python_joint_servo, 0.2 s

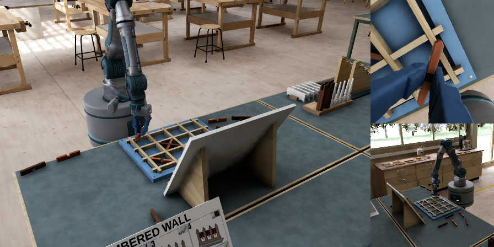R joints 29 21 138 -4 21 -136, 334 -178 63, -2 -2 -100, -94 -35 3, 11. Torso joints 170. Base. Camera 1267 -1145 825, -50 72 -47, 82 57 0
arm.servo_j([0.515, 0.367, 2.411, -0.070, 0.374, -2.379])
arm.gripper.move(0.011)
torso.move(0.170)
base.move(0.000, 0.000, 0.000)

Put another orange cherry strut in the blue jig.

arm.servo_j([0.480, 0.399, 2.412, -0.041, 0.338, -2.398])
arm.gripper.move(0.000)
